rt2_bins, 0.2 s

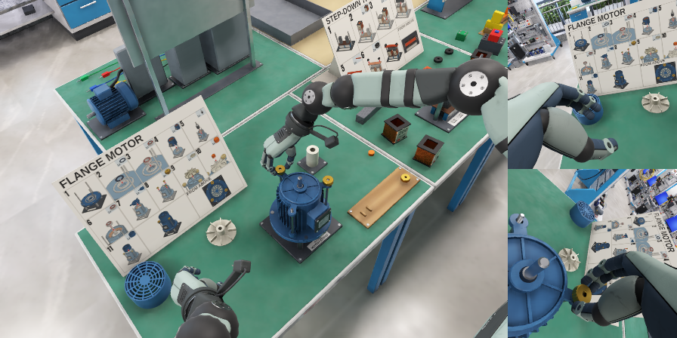R 632 -80 190, 1 0 -100, 40 92 0, 21, tips 12 22 105, 20 56 105, 5 56 105, -9 34 55. L 503 226 229, 22 -46 -86, -90 -43 0, 38, tips 13 -14 104, 20 -65 106, 5 -65 106, -8 -34 56. Base. Camera 179 297 902, 53 -35 -77, -64 -76 -10

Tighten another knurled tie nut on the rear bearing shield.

0 127 128 128 127 128 46 243 129 137 125 128 124 127 128 124 126 128 128 127 128 127 128 128 128 128 134 128 128 128 128 128 128 128 128 128 128 128 128 128 128 128
